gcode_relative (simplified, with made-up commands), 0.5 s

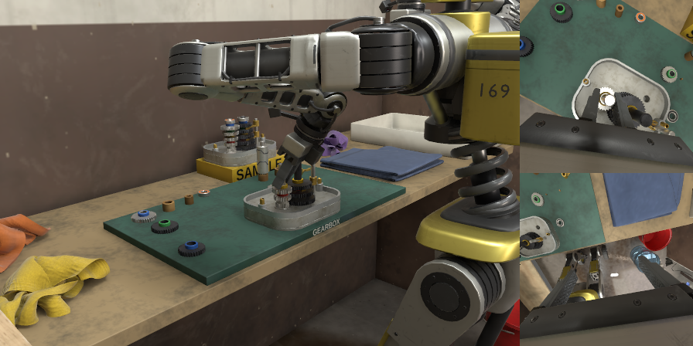R 280 -270 1139, 0 0 -100, 0 -100 0, 110. L 351 114 908, 48 15 -86, 29 -96 0, 24. Base. Camera -356 856 1228, 69 -66 -28, -70 -72 -3

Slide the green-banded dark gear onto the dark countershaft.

T2 G91 G1 X0.0 Y-0.1 Z1.3 A0.0 B0.0 C0.0 S38.6
